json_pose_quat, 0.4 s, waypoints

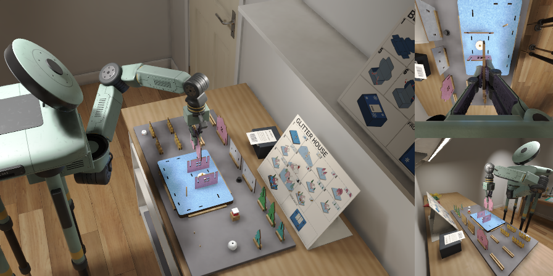R 616 23 236, 1 1 -100, -100 1 -1, 3. Base. Camera 173 -1180 1405, 28 69 -67, 93 -36 2
{"arm": {"position": [0.616, 0.023, 0.236], "rotation": [0.007, -0.704, 0.710, 0.003], "gripper": 0.003}, "base": [0.000, 0.000, 0.000]}

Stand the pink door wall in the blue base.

{"arm": {"position": [0.598, -0.008, 0.184], "rotation": [0.002, -0.704, 0.710, 0.001], "gripper": 0.000}, "base": [-0.001, 0.000, 0.000]}
